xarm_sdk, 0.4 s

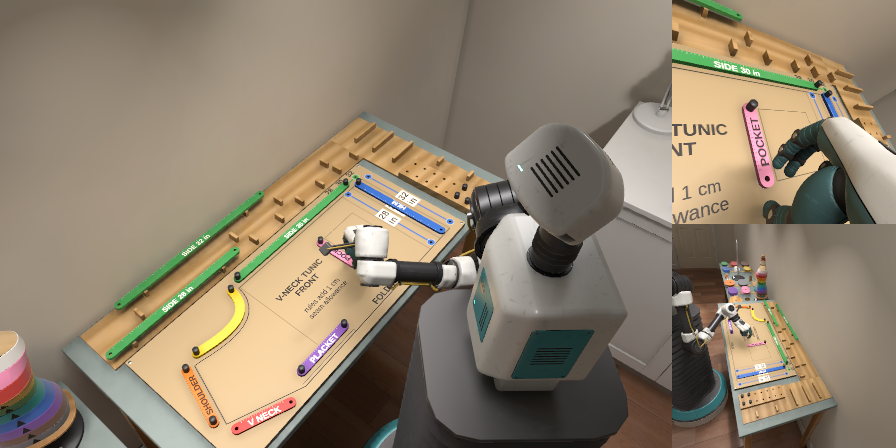R 270 -388 80, 0 -4 -100, 17 -98 4, 31, tips 14 23 124, 24 70 125, 7 70 125, -10 40 66, -22 39 59. Base. Camera 328 534 1248, -1 -66 -75, -100 1 0
arm.set_servo_cartesian([269.7, -388.0, 79.8, 177.9, 0.1, 10.0])
arm.set_gripper_position(277)
arm.move_thumb(14.4, 23.5, 124.3)
arm.move_index(24.0, 69.7, 125.4)
arm.move_middle(6.5, 69.8, 125.3)
arm.move_ring(-9.7, 39.9, 66.0)
arm.move_little(-21.7, 38.8, 59.4)
base.move(0.0, 0.0, 0.0)

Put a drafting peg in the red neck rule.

arm.set_servo_cartesian([269.7, -388.4, 79.7, 177.9, 0.1, 10.0])
arm.move_thumb(14.5, 22.8, 124.4)
arm.move_index(23.9, 69.8, 125.4)
arm.move_middle(6.5, 69.8, 125.2)
arm.move_ring(-9.8, 39.9, 66.1)
arm.move_little(-21.5, 38.8, 59.5)
base.move(-50.5, -64.2, -5.4)
